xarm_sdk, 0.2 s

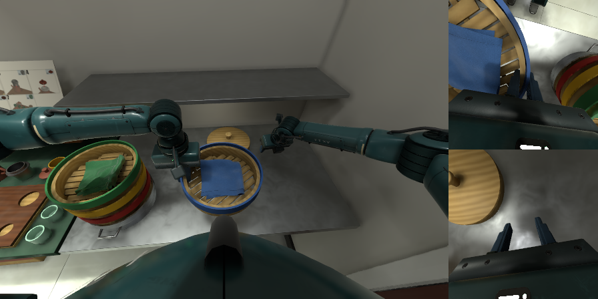R 619 -194 88, 43 7 -90, 16 -99 1, 48. L 391 117 202, 0 0 -100, -7 100 0, 14. Base. Head 0 46. Camera 110 0 609, 70 0 -72, 0 -100 0
right.set_servo_cartesian([618.9, -194.1, 88.0, 179.5, -26.0, 9.6])
right.set_gripper_position(374)
left.set_servo_cartesian([391.4, 117.5, 202.3, -179.8, 0.1, -175.8])
left.set_gripper_position(111)
base.move(0.0, 0.0, 0.0)
head.move(-0.1, 45.8)

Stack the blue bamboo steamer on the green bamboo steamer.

right.set_servo_cartesian([618.9, -194.2, 88.4, 179.5, -26.0, 9.6])
left.set_servo_cartesian([394.9, 143.3, 242.8, -179.6, 0.0, -175.6])
left.set_gripper_position(1)
base.move(0.2, 0.0, 0.0)
head.move(0.1, 45.7)
